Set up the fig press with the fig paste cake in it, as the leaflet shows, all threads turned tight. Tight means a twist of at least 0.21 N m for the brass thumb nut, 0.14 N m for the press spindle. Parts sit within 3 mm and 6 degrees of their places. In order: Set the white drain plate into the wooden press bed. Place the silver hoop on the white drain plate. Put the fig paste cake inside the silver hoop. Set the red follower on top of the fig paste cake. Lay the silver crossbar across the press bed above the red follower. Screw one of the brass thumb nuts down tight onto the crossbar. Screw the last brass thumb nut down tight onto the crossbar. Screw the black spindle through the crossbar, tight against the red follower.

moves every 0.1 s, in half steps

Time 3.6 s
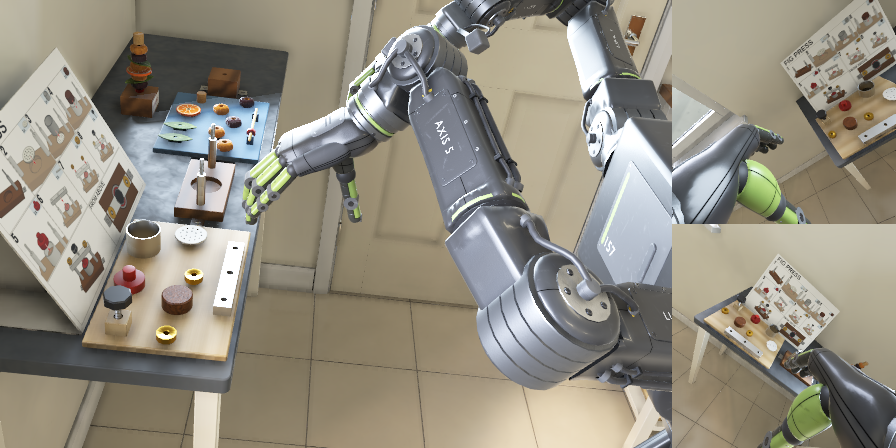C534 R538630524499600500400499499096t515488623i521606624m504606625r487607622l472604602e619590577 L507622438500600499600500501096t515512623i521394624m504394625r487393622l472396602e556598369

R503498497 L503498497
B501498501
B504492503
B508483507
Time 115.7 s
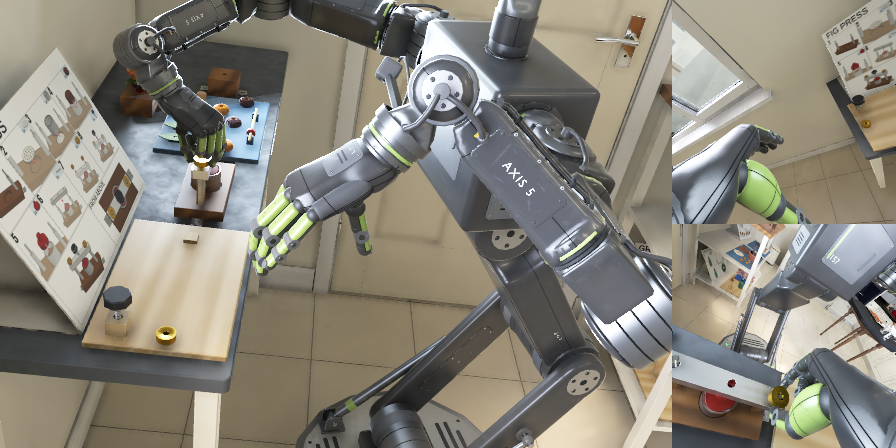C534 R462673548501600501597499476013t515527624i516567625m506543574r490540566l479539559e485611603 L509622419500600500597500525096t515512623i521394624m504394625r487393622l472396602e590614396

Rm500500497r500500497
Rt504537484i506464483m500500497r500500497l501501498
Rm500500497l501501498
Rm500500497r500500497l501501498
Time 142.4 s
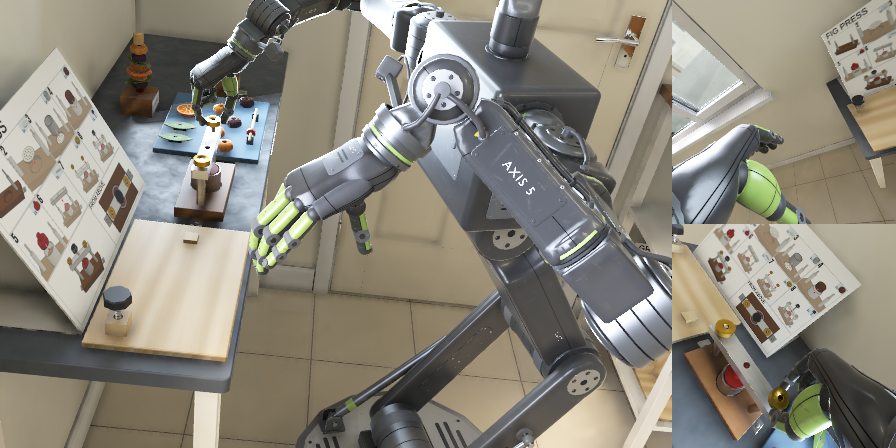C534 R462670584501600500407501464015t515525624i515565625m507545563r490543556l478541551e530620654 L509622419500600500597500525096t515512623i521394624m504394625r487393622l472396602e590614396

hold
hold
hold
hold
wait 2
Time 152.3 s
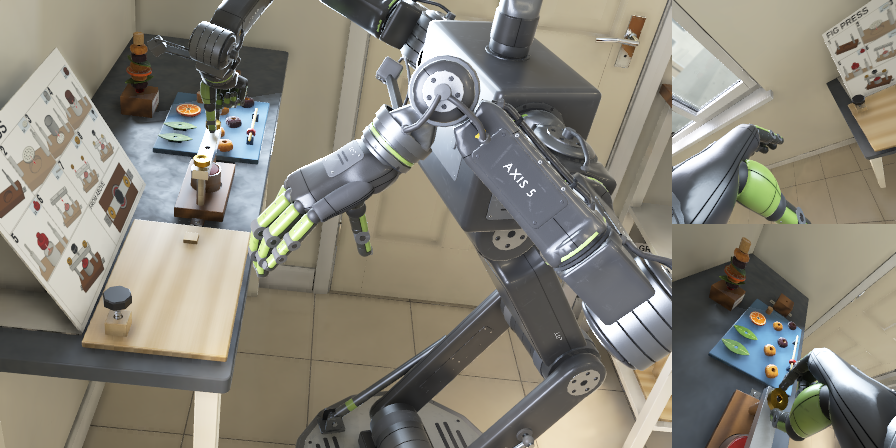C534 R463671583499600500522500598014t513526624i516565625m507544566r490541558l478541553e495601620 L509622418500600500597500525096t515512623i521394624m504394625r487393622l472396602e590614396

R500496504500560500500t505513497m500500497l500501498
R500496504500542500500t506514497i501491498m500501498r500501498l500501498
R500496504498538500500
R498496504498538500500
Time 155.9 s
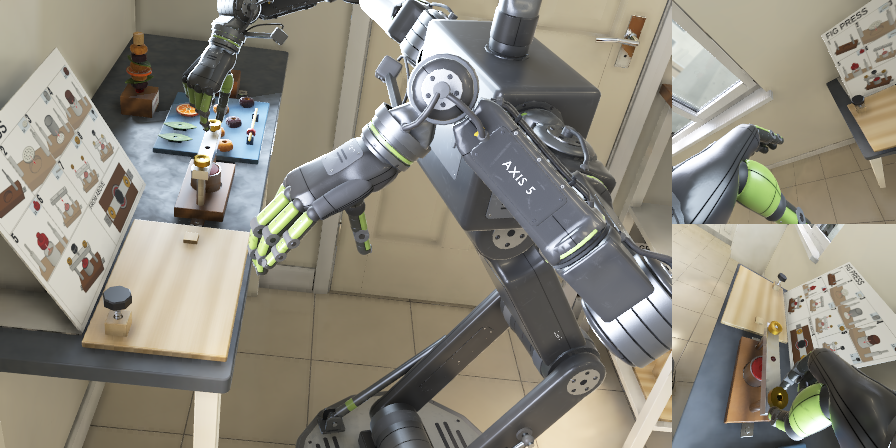C534 R462671583500600500457500410015t516526624i515567625m507545562r489543556l478542551e528615653 L509622419500600500597500525096t515512623i521394624m504394625r487393622l472396602e590614396

R504500500500424500500t500496500i501504500
R502498500500406498500t500496500i501503500
R500496500500396498500
R500496498498392500500t500498500i500502500m500499505r500498503l501498504e420480441
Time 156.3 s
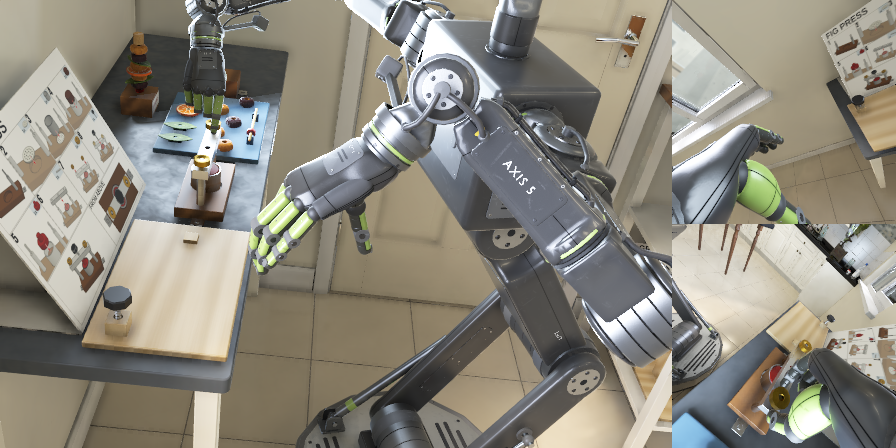C534 R462672583501600501522501402021t516522624i516571625m507545562r489543556l478542551e515612645 L509622419500600500597500525096t515512623i521394624m504394625r487393622l472396602e590614396

R502498500498390500500t499499500m500499506r501497504l500499503
R504496502500390500500m500500506r500498506l501498506
R504496502500390500500m500500506
R502498502502392500500m500500506r500500502l500500503e446488432
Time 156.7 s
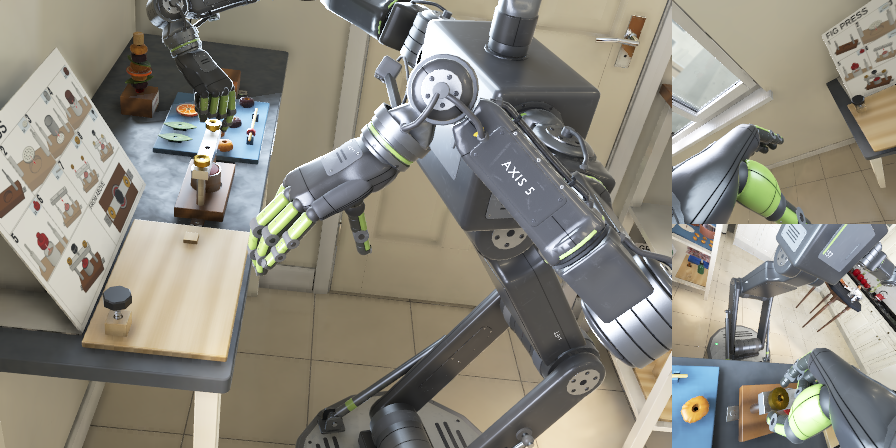C534 R463671583500600500587500451022t516521624i516572625m507544569r490540562l479539556e500610631 L509622419500600500597500525096t515512623i521394624m504394625r487393622l472396602e590614396

R502498502502392500500r500500502l500500502
R502496502502390500500r500500502
R502498504500390500500r500500502e476484458
R502498504500392500500r500500502l501500501e487466465
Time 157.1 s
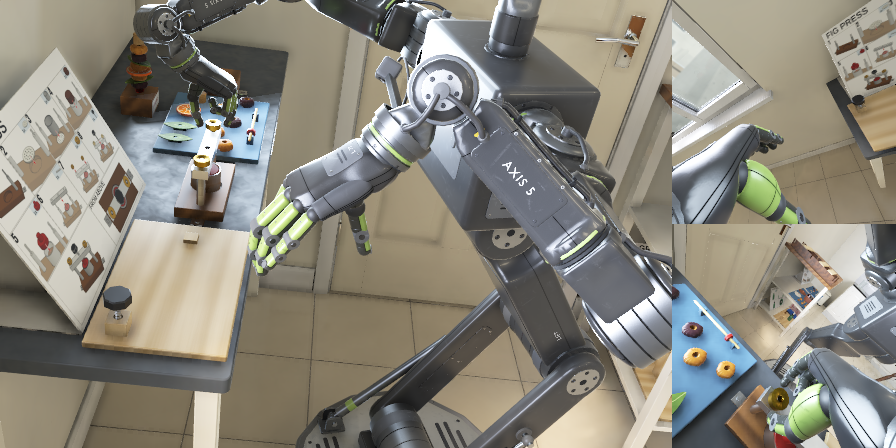C534 R463672583500600500595501531022t516521624i516572625m507544574r490540564l478539558e493607620 L509622419500600500597500525096t515512623i521394624m504394625r487393622l472396602e591614396

R502498504502392500500
R502498504500392498500
R502498504500392498500l500500501e506482503
R500498504500392498500
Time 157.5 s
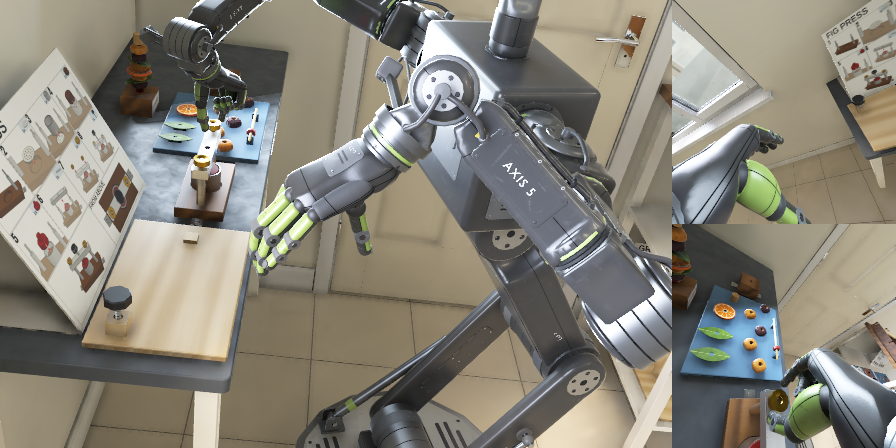C534 R463671583500600500541500591022t516521624i516572625m507544574r490540566l479539559e493601618 L509622419500600500597500525096t515512623i521394624m504394625r487393622l472396602e590614396

R500498502500394498500
R502500502500394498500
R502500502500392500500
R502500502498392500500
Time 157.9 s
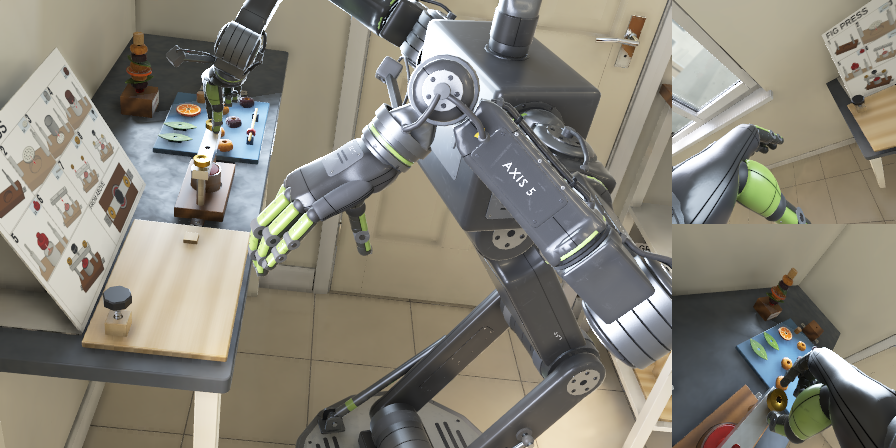C534 R463672583500600500461500592022t516521624i516572625m507544574r490540566l479539560e500600627 L509622419500600500597500525096t515512623i521394624m504394625r487393622l472396602e591614396

R500500502498392498500
R500500500500392498500e576544584
R500500500500392500500
R500500502500398500500
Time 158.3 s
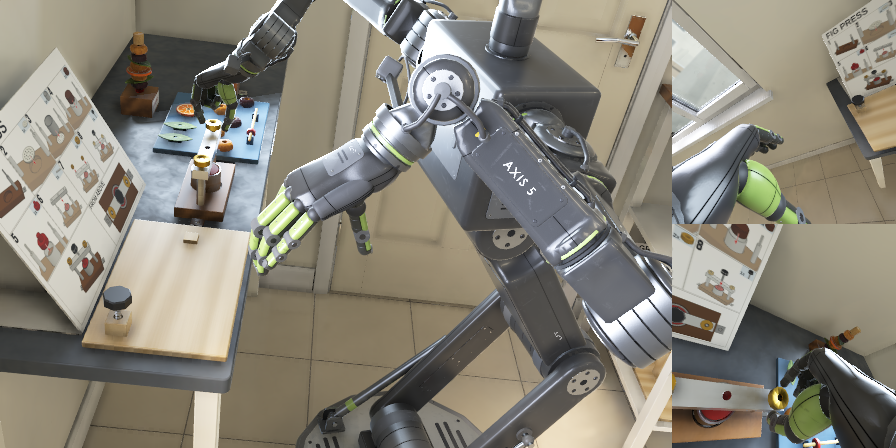C534 R463672583501600500406501533022t516521624i516572625m507544574r490540566l479539560e515608645 L509622419500600500597500525096t515512623i521394624m504394625r487393622l472396602e590614396

R500498502498404500500
R500498500498408500500
R500498500498414498500
R500498500500424498500
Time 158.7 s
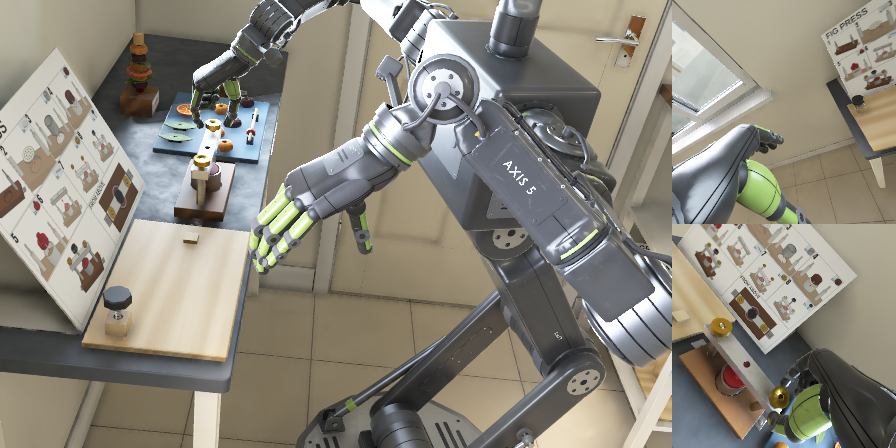C534 R463672583501600500406501465022t516521624i516572625m507544574r490540566l479539560e530616654 L509622419500600500597500525096t515512623i521394624m504394625r487393622l472396602e590614396

R498498500498454500500
hold
hold
hold
hold
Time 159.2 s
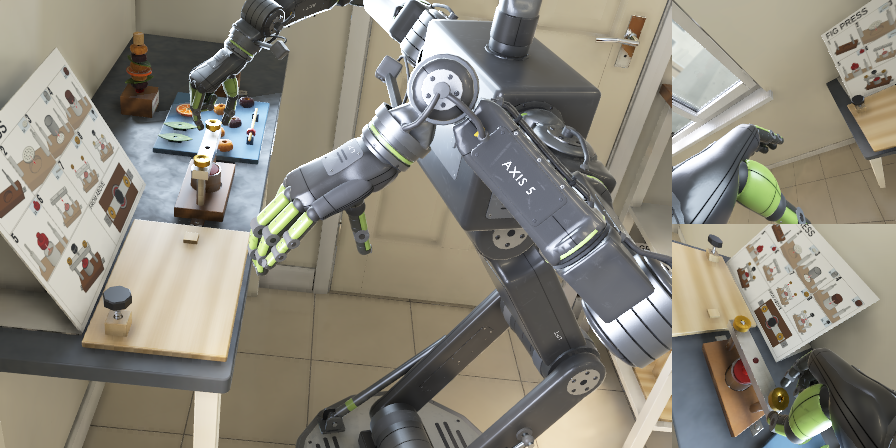C534 R462671583501600500415500447022t516521624i516572625m507544574r490540566l479539560e531617655 L509622419500600500597500525096t515512623i521394624m504394625r487393622l472396602e590614396

hold
R502500502
hold
R502498502
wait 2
Rt499505500i499495500
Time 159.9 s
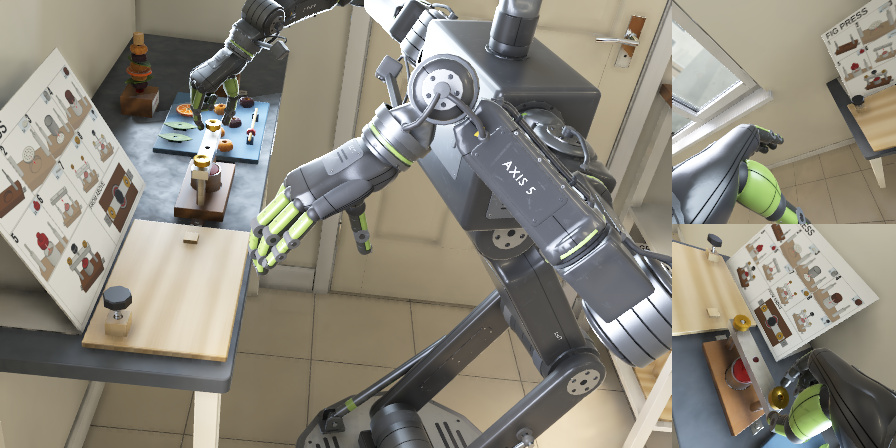C534 R462672584501600500415500447022t516521624i516572625m507544574r490540566l479539560e532617655 L509622419500600500597500525096t515512623i521394624m504394625r487393622l472396602e590614396

R502498500500502500500
R502498500500506500500i500495500
R502498500500512502500t500504500i500495500
R502498502500534502500t500499500i500499500
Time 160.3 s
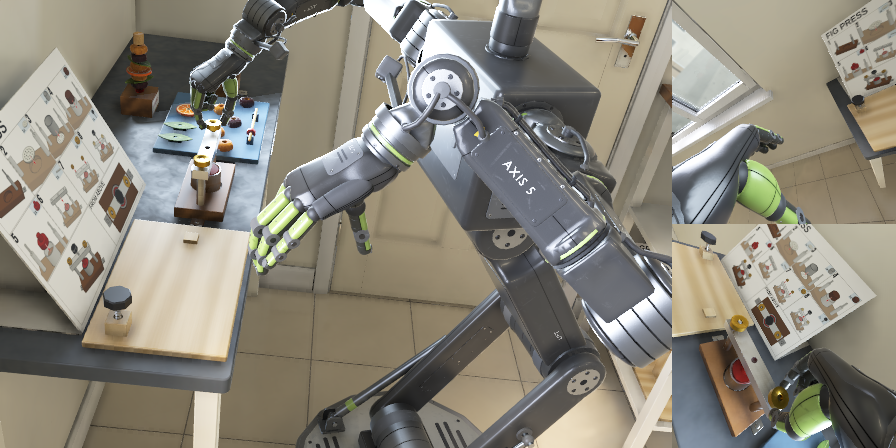C534 R462672584500600500413500451015t515526624i515568626m507544574r490540566l479539560e532617655 L509622419500600500597500525096t515512623i521394624m504394625r487393622l472396602e590614396

R502498502500558500500t501504499i501495499l500500499
R502500502502576500500t502509498i502490497m500500497r500500497l500500497
R502498502502586500500t502512497i502486496l501500497
R502496500500596502500m500500497r500500497
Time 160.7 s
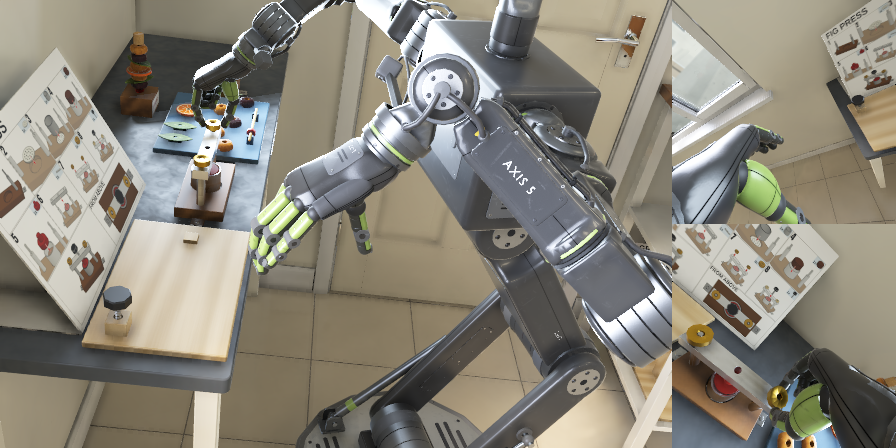C534 R463672584501600500400501502013t514527624i516566625m507544572r490540564l478539557e524614651 L509622419500600500597500525096t515512623i521394624m504394625r487393622l472396602e590614396

R502496500500606502500t502512497m500500497r500500497l501501498
R502496500500610502500i501489497m500500497l501501498
R500496500502612502500m500500497r500500497l500500498
R500496500502612500500m500500497r500501497l500500498e423482418
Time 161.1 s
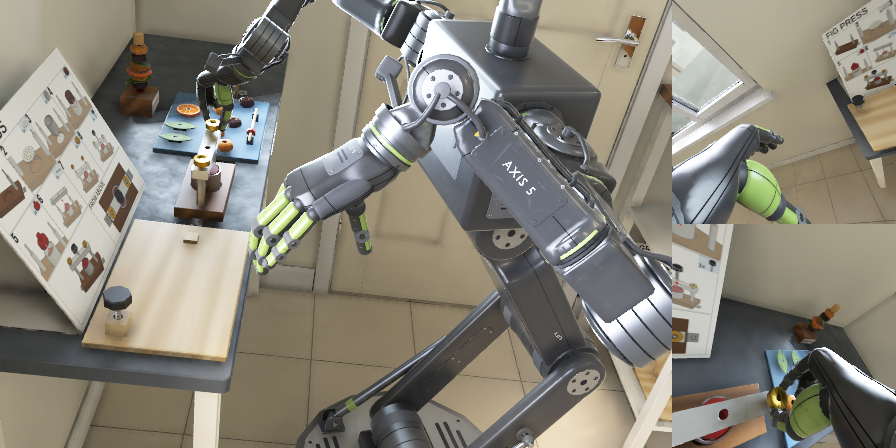C534 R463672584500600499433501574013t513526624i516564625m507544568r490540561l479540555e505609636 L509622419500600500597500525096t515512623i521394624m504394625r487393622l472396602e590614396

R500496502502612500500e438460417
R500496502502614502500t504513497m500500497r500501497l500501498e453456426
R500494502502614502500
R498494502500612500500
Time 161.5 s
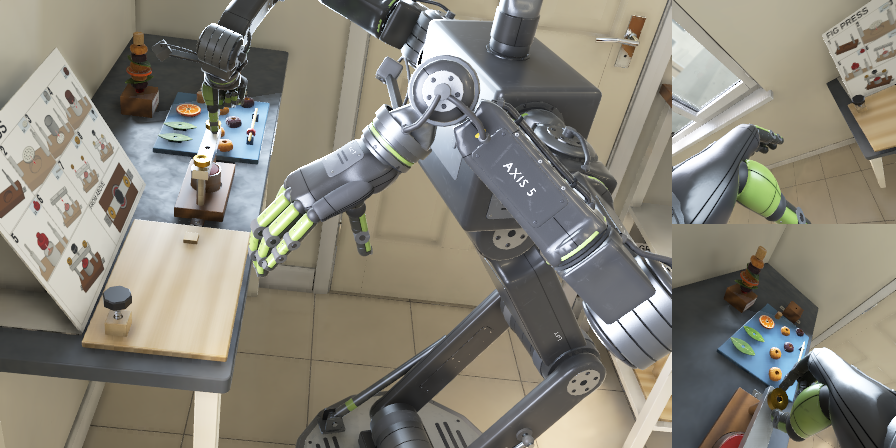C534 R463672583499600500501500600014t512526624i515564625m507544565r490541558l478541553e494603621 L509622418500600500597500525096t515512623i521394624m504394625r487393622l472396602e590614396

R498496504498612500500t506514497i501491497m500501498r500501499l500501498
R498496504498612502500
R498496502500612502500
R498496504500612502500t507513497r500501499
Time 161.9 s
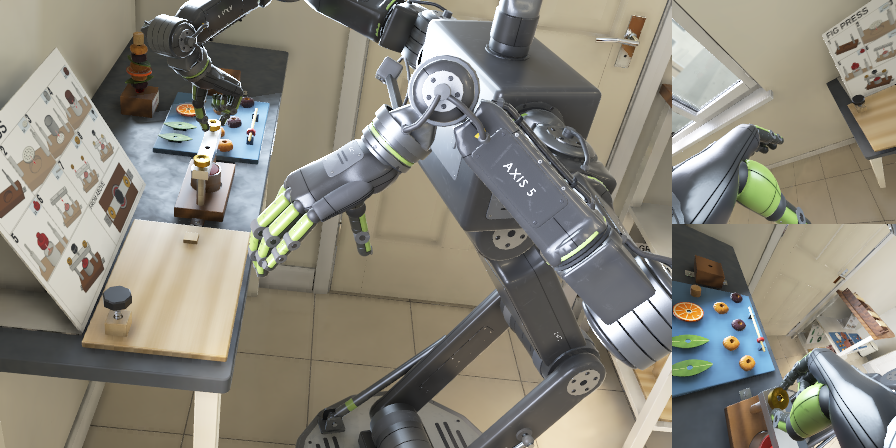C534 R463672582499600501581500558014t512527624i515566625m507545563r490542556l478542551e492607618 L509622418500600500597500525096t515512623i521394624m504394625r487393622l472396602e591614396

R498496504498614502500
R500496504498614502500e521508536
R501498506498614500500
R501498506498614502500
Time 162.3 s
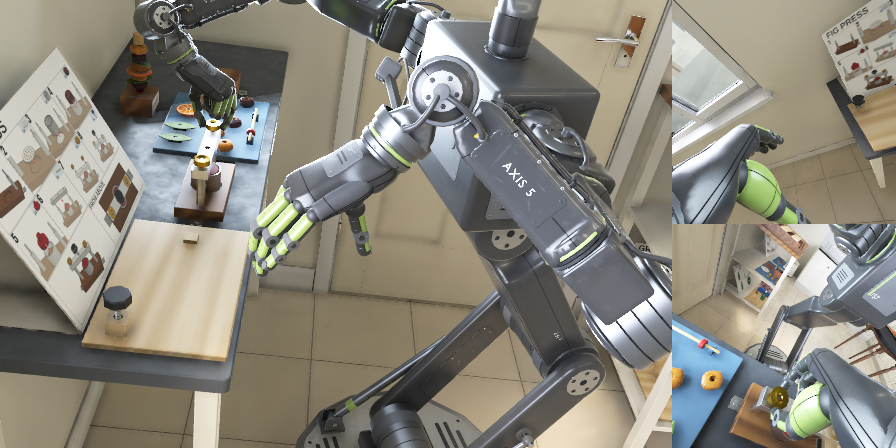C534 R463672582500600502597501477013t513527624i515566625m507545563r490543556l478542551e496610626 L509622418500600500597500525096t515512623i521394624m504394625r487393622l472396602e591614396

R501498506498612502500
R503498506496612502500e564506571
R502498504498614502500
R502498504498594500500
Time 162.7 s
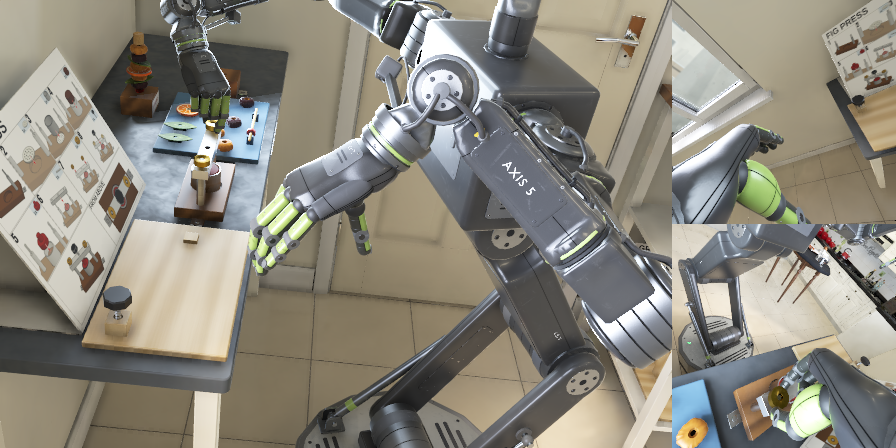C534 R462672583500600502547502412013t513527624i515566625m507545563r490543556l478542551e509611640 L509622419500600500597500525096t515512623i521394624m504394625r487393622l472396602e591614396

R504498504496564500500
R504498502498544502500
R504498502498538502500
R504498502498538500500
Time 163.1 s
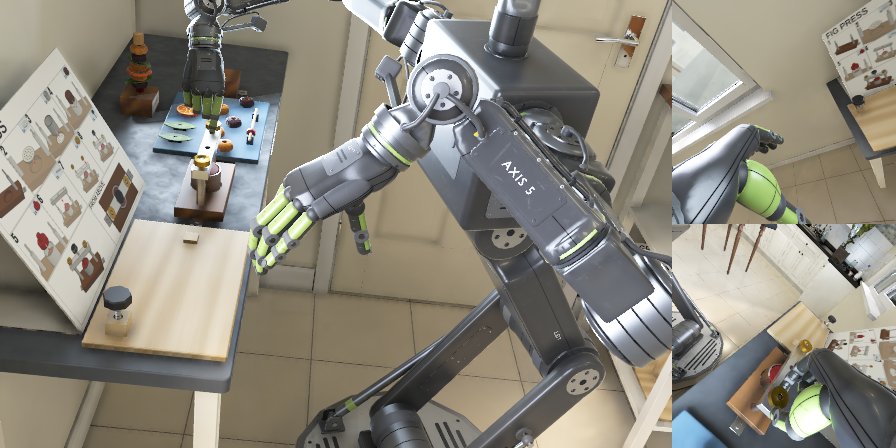C534 R462672583500600501510501401013t514528624i515567625m507545563r490543556l478542551e518613647 L509622419500600500597500525096t515512623i521394624m504394625r487393622l472396602e591614396

R504498502498538500500
R504498502500550502500
R504498502500570502500
R506498499500576500500
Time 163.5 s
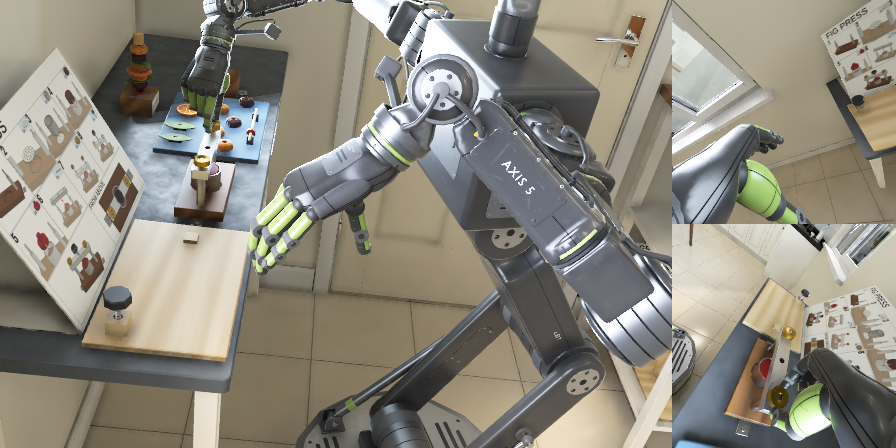C534 R462672584500600501471501404013t515528624i515567625m507545563r490543556l478542551e525615652 L509622419500600500597500525096t515512623i521394624m504394625r487393622l472396602e591614396

R506498499498550500500
hold
R504498498
hold
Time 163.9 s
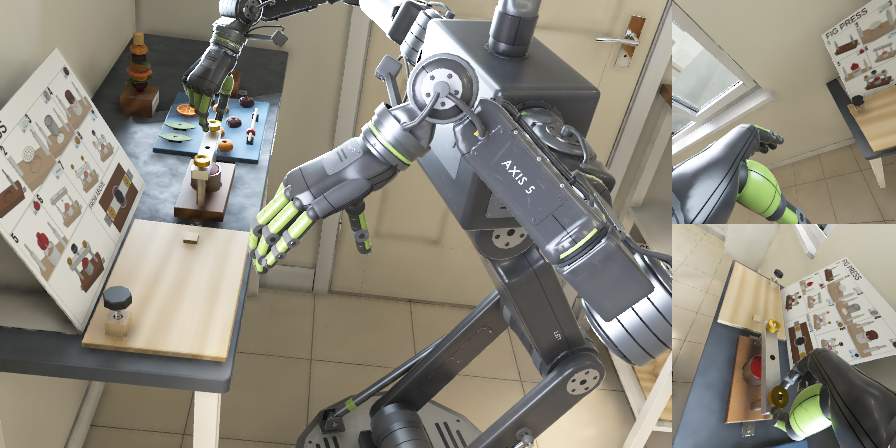C534 R462672584501600500451501413013t514528624i515567625m507545563r490543556l478542551e529617653 L509622419500600500597500525096t515512623i521394624m504394625r487393622l472396602e590614396

R502498500500500500500
hold
hold
hold
R502498500500500500500
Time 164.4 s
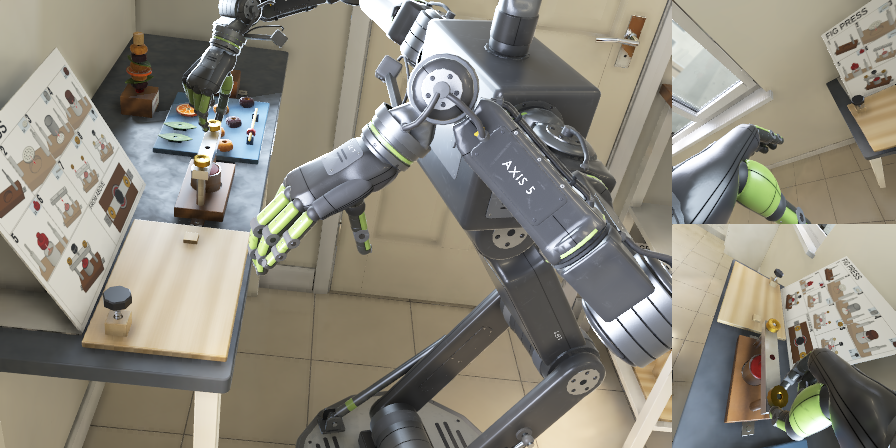C534 R462672584501600501450501413013t515528624i515567625m507545563r490543556l478542551e529617653 L509622419500600500597500525096t515512623i521394624m504394625r487393622l472396602e591614396

hold
hold
hold
Rt503511497
R504498498498492500500t501505499i501495499
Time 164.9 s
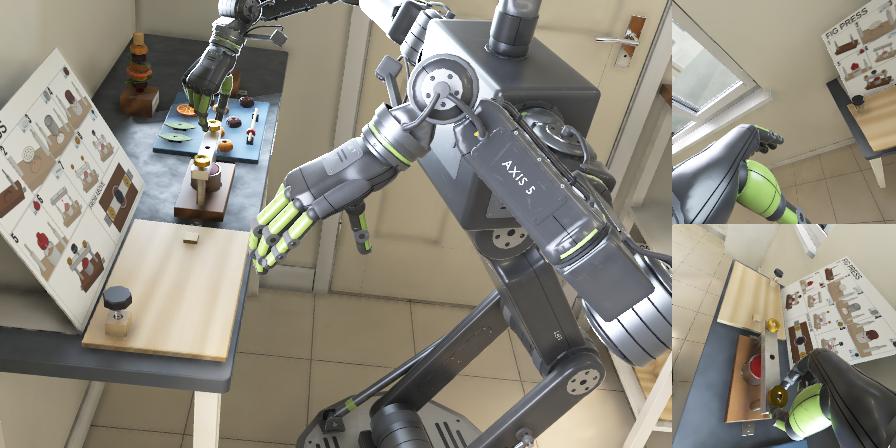C534 R462672584501600501451501413013t516528624i515566625m507545563r490543556l478542551e528617653 L509622419500600500597500525096t515512623i521394624m504394625r487393622l472396602e590614396

R506498497498478500500t500499500i500501500
R506498497500452500500t500498500i500502500
R506498497500424500500t500496500i500504500
R502498500500406500500i500502500
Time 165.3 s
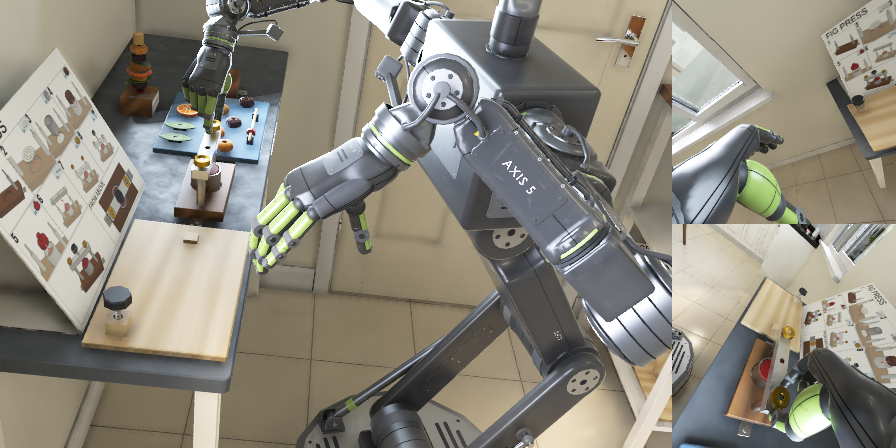C534 R462672583501600501475501403016t515526624i515569625m507545563r490543556l478542551e523615651 L509622419500600500597500525096t515512623i521394624m504394625r487393622l472396602e590614396

R500498500500396500500m500500501
R500496500500392498500t500498500i500501500m500499505r500497503l500499501e419486441
R502496500500390498500m500498507r500498506l501498505
R502496500500390500500i500501500m499498508r500499505l500498504
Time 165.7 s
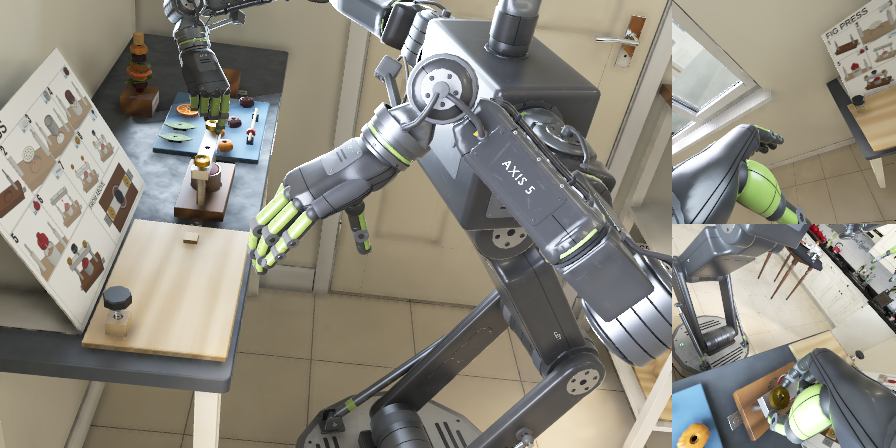C534 R462672583500600500560500420020t515522624i515571625m507544567r490540559l478541552e507613638 L509622419500600500597500525096t515512623i521394624m504394625r487393622l472396602e590614396

R502498502500390500500m499500506r500500503l501499506e438486431
R502496502500392500500t500499500m500500502r500500502
R502496502502392500500m500501502r500500502l501500504
R502498504502392500500r500500502l500500502e467478447
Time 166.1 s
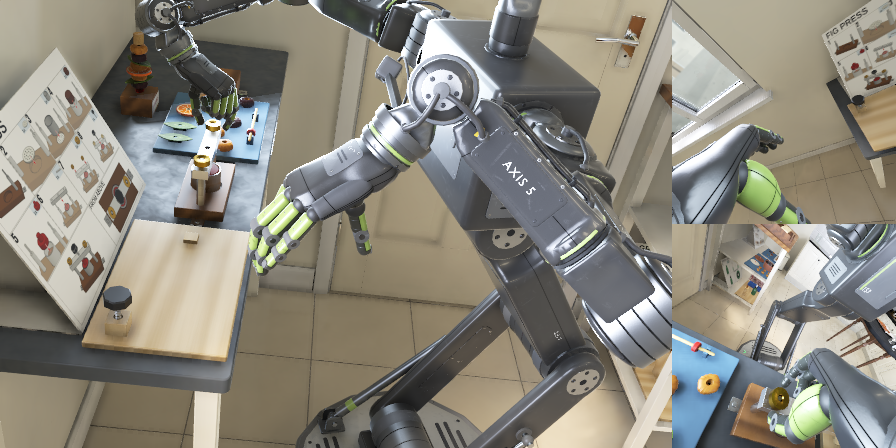C534 R463672583500600500599500490021t515522624i515572625m506543572r490540563l479539558e495611625 L509622419500600500597500525096t515512623i521394624m504394625r487393622l472396602e591614396

R502498504500392500500r500500502e476466454
R502496504500392500500m500500501r500500502e487460465
R502498504502392500500m500500501r500500502
R502498504502392498500e501478492
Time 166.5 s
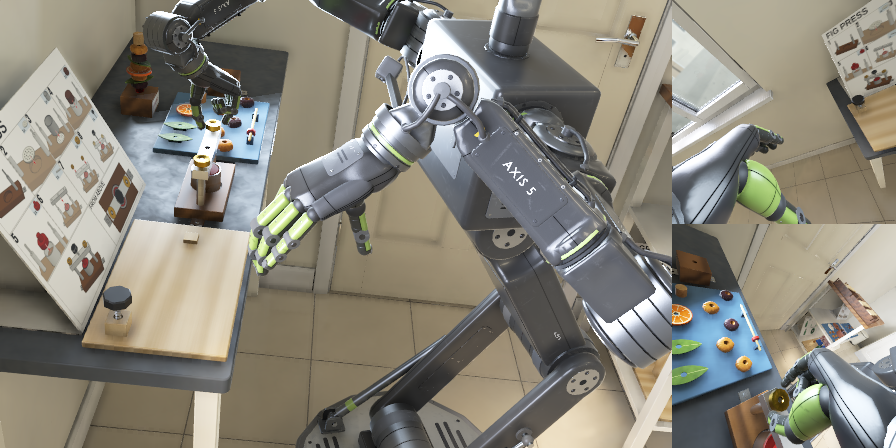C534 R463672583499600500581501558021t515522624i515572625m506543573r490540565l478539559e492603617 L509622419500600500597500525096t515512623i521394624m504394625r487393622l472396602e591614396

R502498504500392498500
R500498502500392498500
R500500504500392498500e521486528
R500500504500392498500
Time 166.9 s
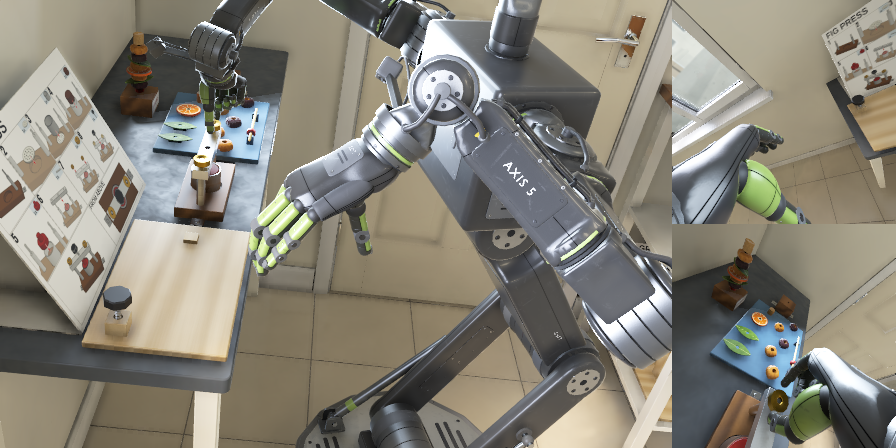C534 R463672583500600500501500600021t515521624i515572625m506543574r490540566l479539559e495600621 L509622419500600500597500525096t515512623i521394624m504394625r487393622l472396602e591614396

R502498502500392498500
R502500502498392500500
R502500500498392500500
R502500500500392498500e576548584
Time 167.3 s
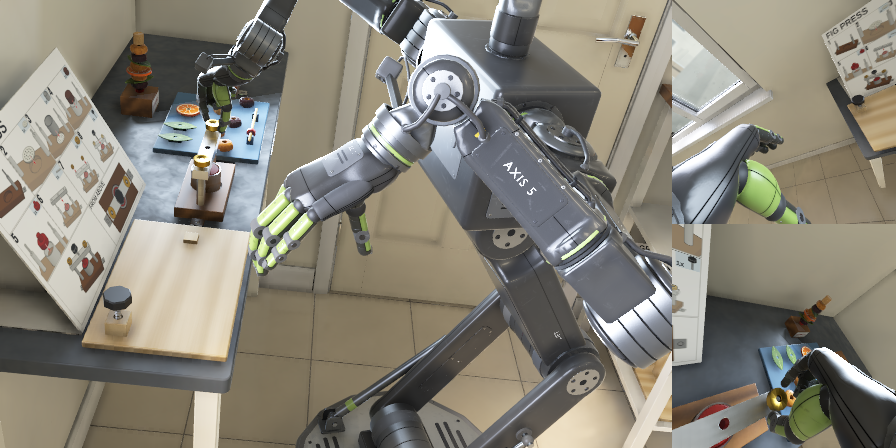C534 R463672583500600499427501568022t515521624i515572625m506543574r490540566l479539559e506602636 L509622419500600500597500525096t515512623i521394624m504394625r487393622l472396602e591614396

R500500500500394498500
R498500502498398500500
R500498500498404500500
R500498500498410500500
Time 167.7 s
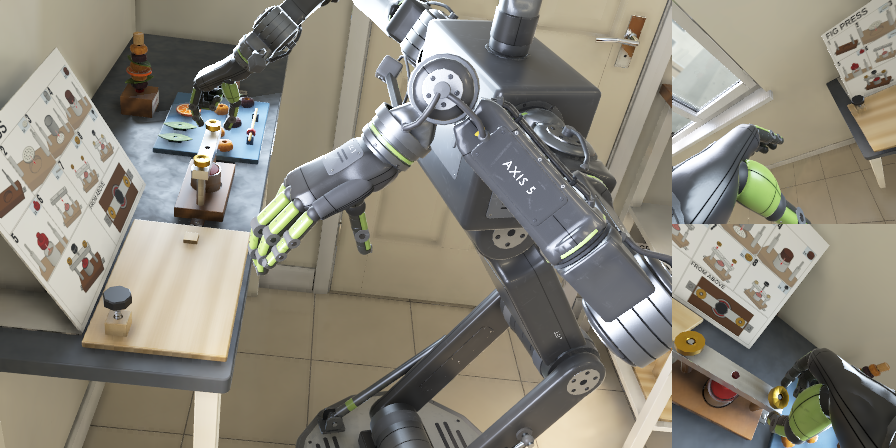C534 R463672583501600500400501497022t515521624i515572625m506543574r490540566l479539559e524613651 L509622419500600500597500525096t515512623i521394624m504394625r487393622l472396602e590614396

R500498500498416500500
R498498502498424498500
R498498502498454500500
hold
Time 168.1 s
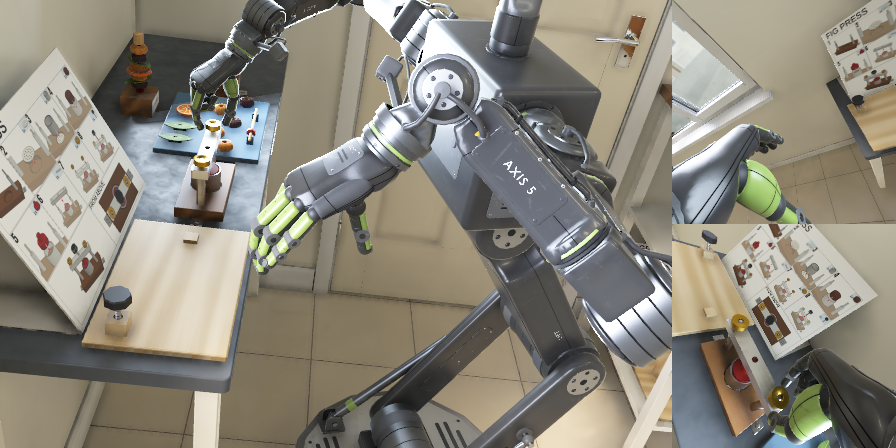C534 R462672583500600500415500448022t515521624i515572625m506543574r490540566l479539559e531617655 L509622419500600500597500525096t515512623i521394624m504394625r487393622l472396602e590614396

R502498500500498500500
hold
Rt500504500i500496500
hold
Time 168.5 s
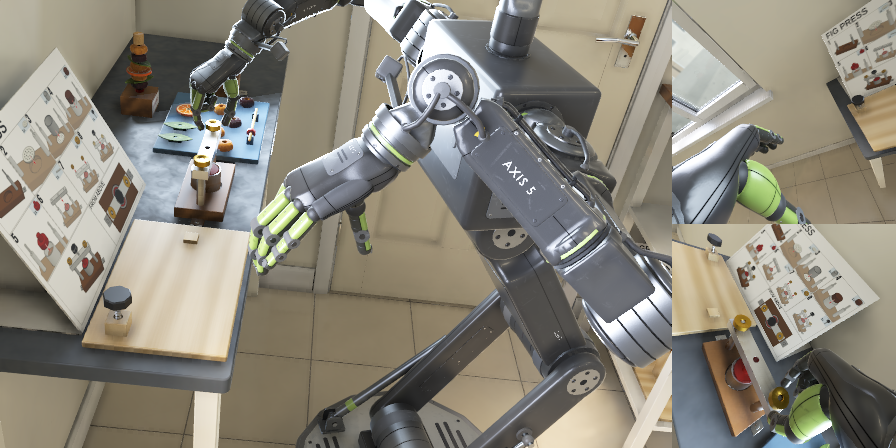C534 R462672583500600500415500447019t515523624i515571625m506543574r490540566l479539559e532617655 L509622419500600500597500525096t515512623i521394624m504394625r487393622l472396602e590614396

R500500502500502500500i500496500
R502498502500506500500t500503500i500496500
R502498500500514500500t500503500i500496500
R502498500500534500500t500503500i500501500
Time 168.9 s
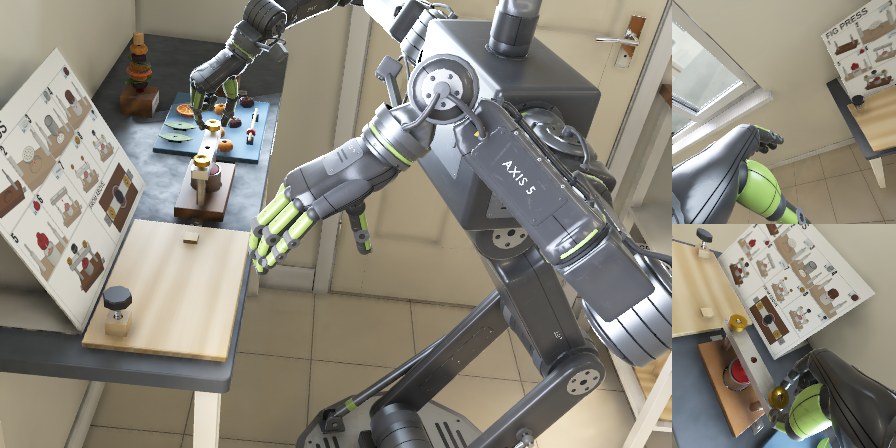C534 R462672584501600500411501455015t515525624i515568625m506543574r490540566l479539559e531617655 L509622419500600500597500525096t515512623i521394624m504394625r487393622l472396602e590614396

R502498502500556500500t500501500i500498500
R502498502502576502500t501506499i501493499m500500498r500500499l500500499e461492485
R502498500502592502500t501510498i502487497m500500497r500500497l501500497
R502498500500602502500t501511497m500500497
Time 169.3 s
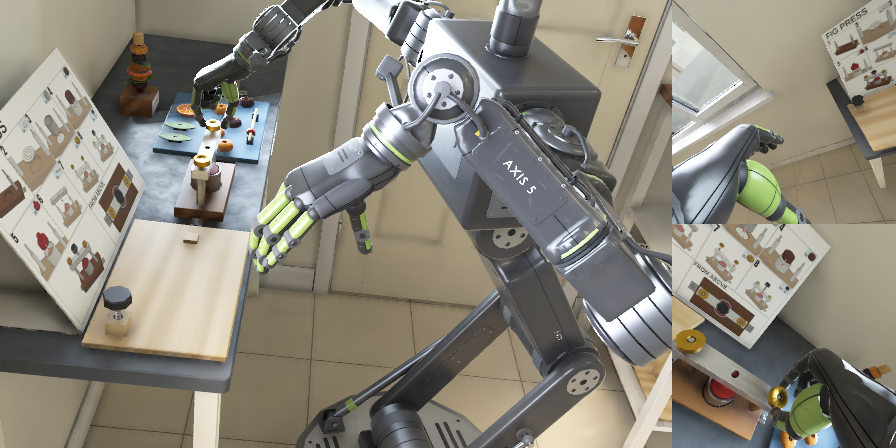C534 R463672584501600500401501514013t514527624i516566625m506543572r490540564l479539557e523615651 L509622419500600500597500525096t515512623i521394624m504394625r487393622l472396602e590614396

R502496500500608502500t502512497i501487496m500500497r500500497
R502496500500610502500t503513497i501488497m500500497r500500497l500500498e405470424
R500496500502612502500m500500497l500500498
R500496500502612500500t504513497i502489497m500500497r500500497l500500498e424468416
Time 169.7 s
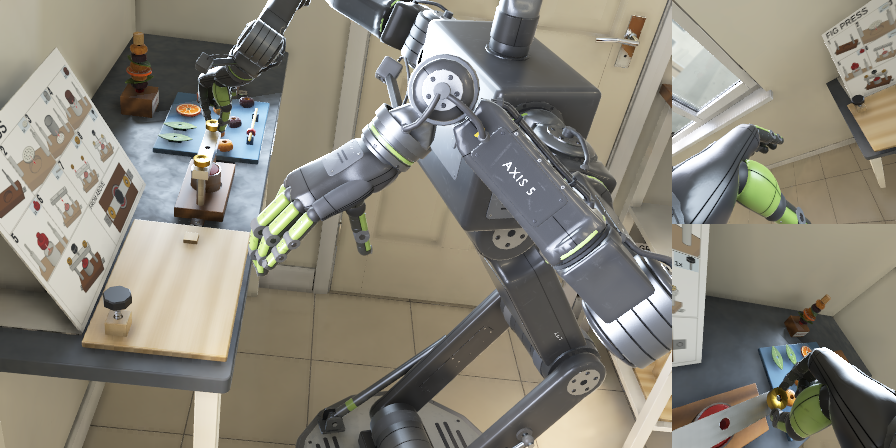C534 R463672584500600499435500576013t513526624i515564625m507543569r491540561l479540555e504610636 L509622419500600500597500525096t515512623i521394624m504394625r487393622l472396602e590614396

R500496502502612500500m500500497r499500497l500501498e441452419
R500496502502612500500e455448424
R498496502500614502500t505514497i501490497m500500497r500501498l500501498e466468437
R498494502500614502500
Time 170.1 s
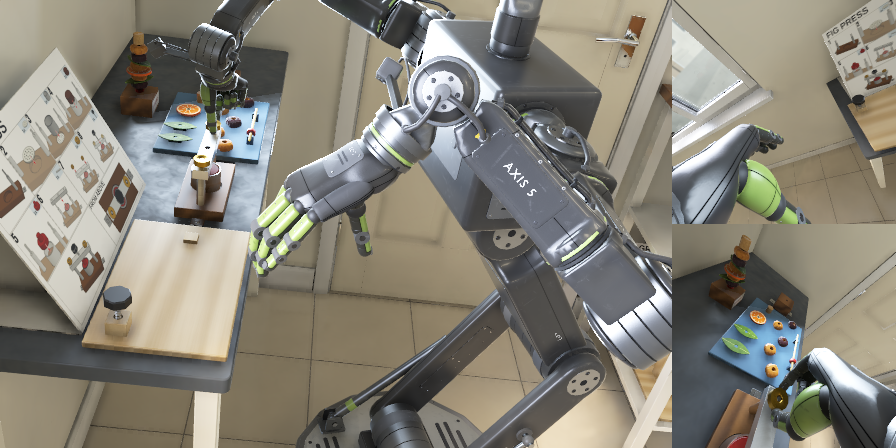C534 R464672583499600500524500597013t512526624i515565625m507544565r490541558l478541552e494601620 L509622418500600500597500525096t515512623i521394624m504394625r487393622l472396602e590614396

R498496504500612502500
R498496504500612500500t507514497m500501499r500501499l500501499
R498496504498612500500e498514502
R498496504498612502500
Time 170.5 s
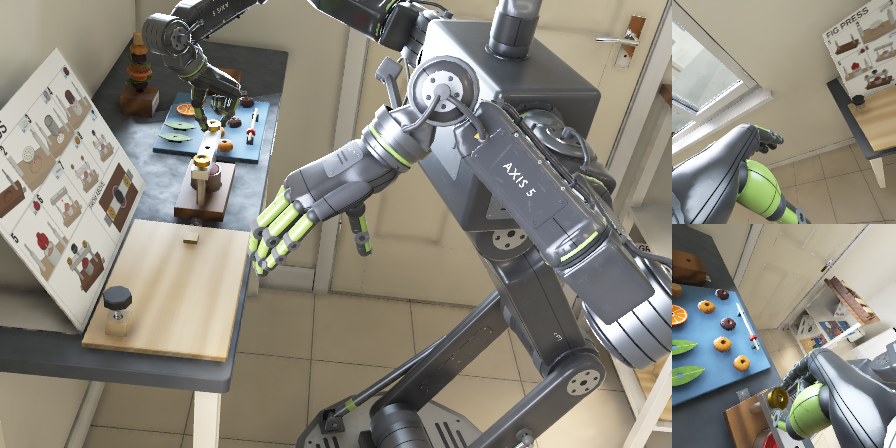C534 R463672582500600500583500556013t512527624i515565625m507544563r490542557l478542551e492605617 L509622418500600500597500525096t515512623i521394624m504394625r487393622l472396602e590614396

R498496504500614502500m500501499r499501499
R498498504498614502500e521510538
R499498506498612502500
R501498506498614502500
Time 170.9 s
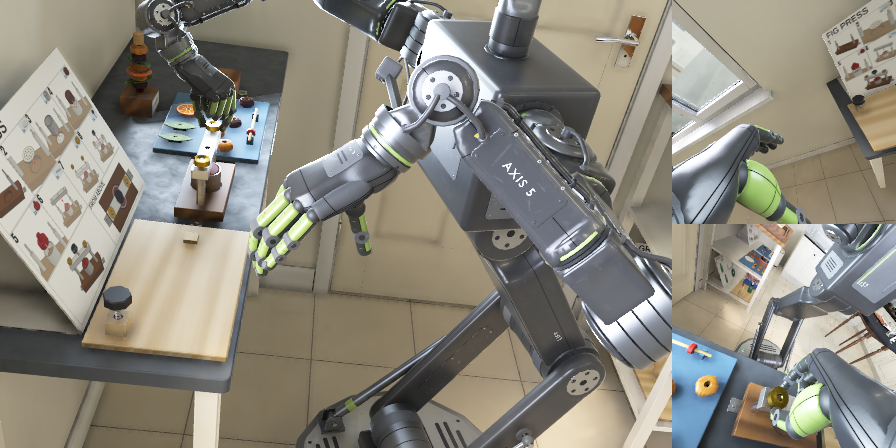C534 R463672582500600501594501465013t513528624i515566625m507545562r490542556l478542551e496607625 L509622418500600500597500525096t515512623i521394624m504394625r487393622l472396602e591614396

R501498506498614502500
R503498506498612502500
R503498506498612502500
R502500504498614502500
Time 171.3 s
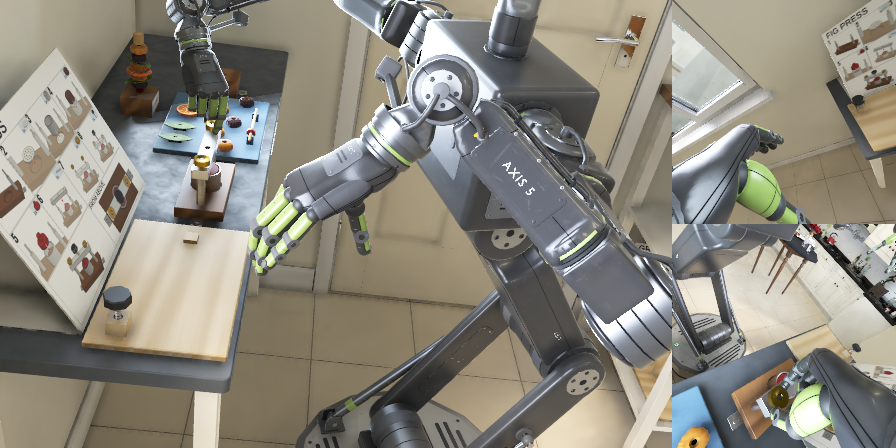C534 R462672583500600502536502407013t513528624i515566625m507545562r490542556l478542551e509610640 L509622419500600500597500525096t515512623i521394624m504394625r487393622l472396602e591614396

R504500504498614502500t507512497r500501500
R504500504498604502500
R504500502498592502500
R506498499498580500500
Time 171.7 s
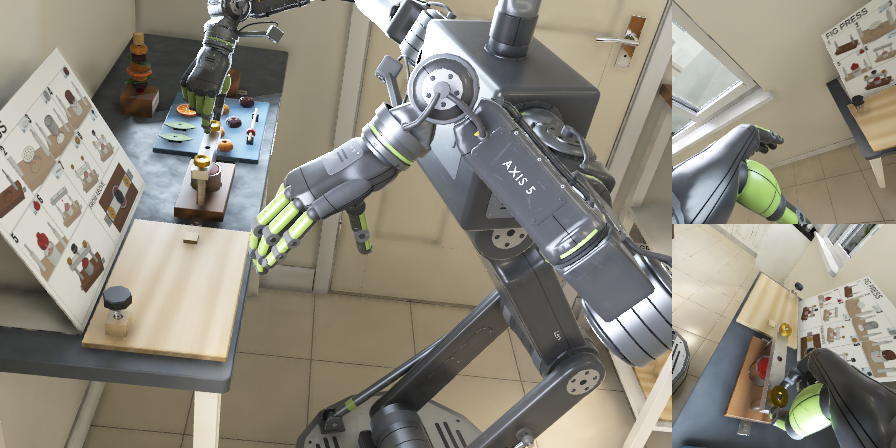C534 R462672584500600501463501407013t515528624i515567625m507545562r490543556l478542551e525614652 L509622419500600500597500525096t515512623i521394624m504394625r487393622l472396602e591614396

R506498499496548500500
hold
hold
R506498497500502500500
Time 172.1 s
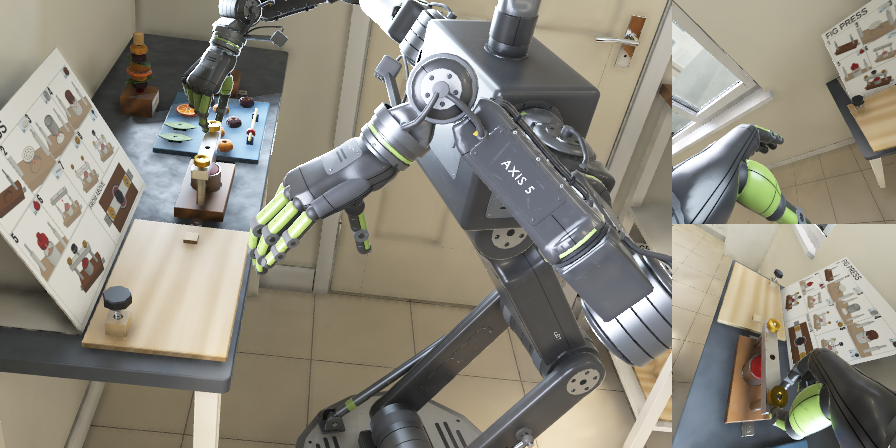C534 R462672584500600500451500413013t516528624i515567625m507545562r490543556l478542551e529616653 L509622419500600500597500525096t515512623i521394624m504394625r487393622l472396602e590614396

hold
hold
R502498500500500500500
hold
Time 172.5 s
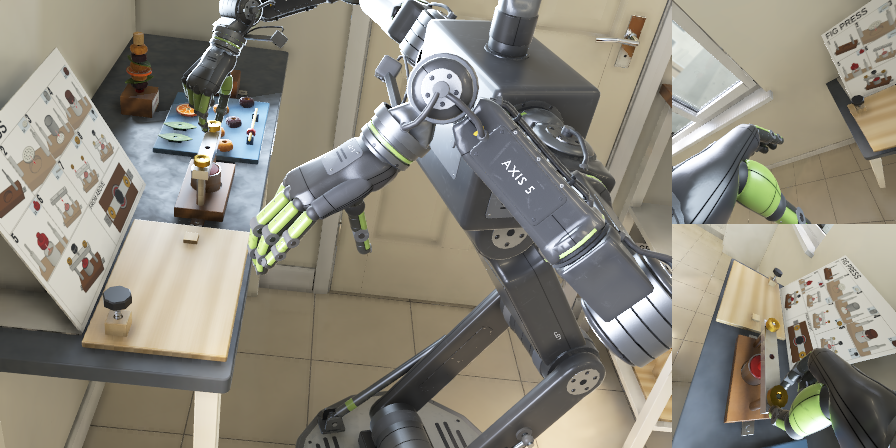C534 R462672584500600500450501414013t516528624i515566625m507545562r490543556l478542551e529616653 L509622419500600500597500525096t515512623i521394624m504394625r487393622l472396602e590614396

Rt503512497
hold
R502498500500500500500
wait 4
Rt501512497
hold
hold
hold
R504498498498490500500t501507498i501493498
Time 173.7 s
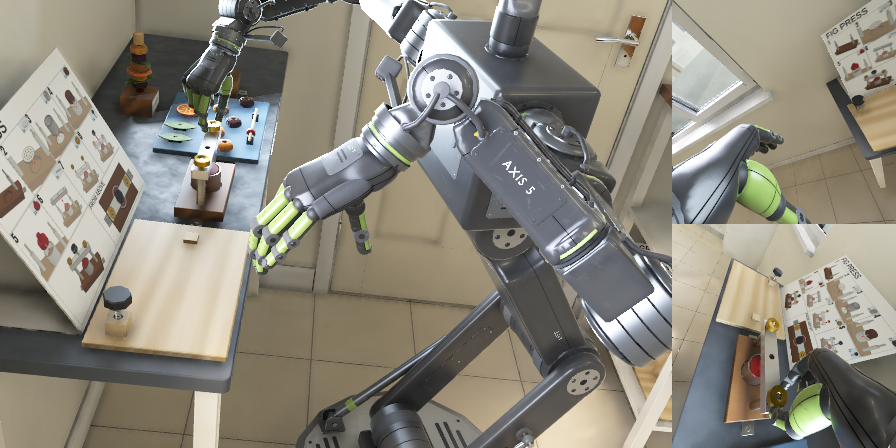C534 R462672584500600501450501414013t516528624i515566625m507545562r490543556l478542551e529616653 L509622419500600500597500525096t515512623i521394624m504394625r487393622l472396602e590614396

R508498497498476500500t500501500i500499500
R508500497500450500500t500498500i500502500
R506500497500424498500t500496500i500503500
R502498500500406498500t500495500i500504500
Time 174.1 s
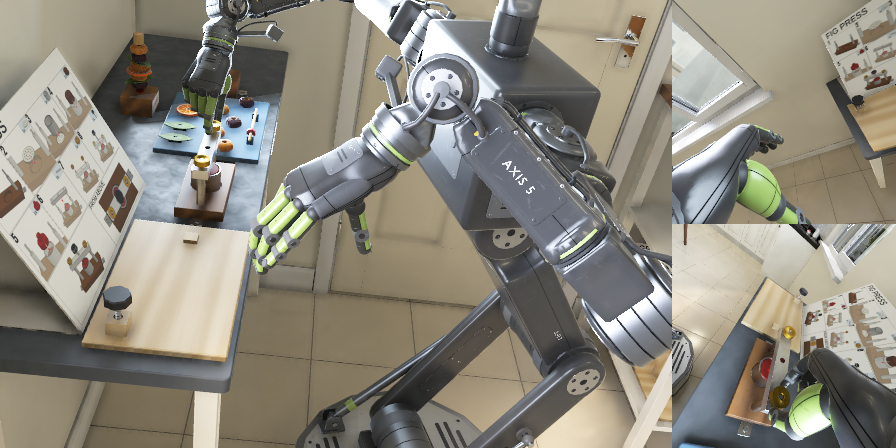C534 R462672583501600500484500401017t516526624i515569625m507545562r490543556l478542551e523614650 L509622419500600500597500525096t515512623i521394624m504394625r487393622l472396602e590614396

R500496500500396500500t500496500i500503500
R500496500500392500500m500500501r500500501l500500501e421480441
R502496500500390500500m500499505r500498503l501498503
R502496500500390500500t500499500m500498507r500499503l500499503
